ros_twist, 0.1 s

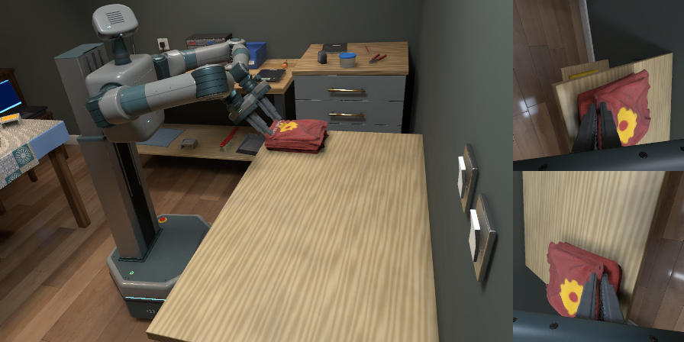R 596 25 870, 63 2 -77, -77 10 -63, 8. L 615 168 870, 60 -19 -77, 77 -11 63, 8. Base. Camera 866 -1427 1572, -20 84 -51, 98 17 -10

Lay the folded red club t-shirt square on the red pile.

right_twist: {linear: {x: -0.024, y: -0.002, z: -0.011}, angular: {x: 0.00, y: 0.00, z: 0.00}}
right_gripper: {position: 0.006}
left_twist: {linear: {x: -0.027, y: -0.002, z: -0.017}, angular: {x: 0.00, y: 0.00, z: 0.00}}
left_gripper: {position: 0.006}
cmd_vel: {linear: {x: 0.000, y: 0.000}, angular: {z: 0.00}}
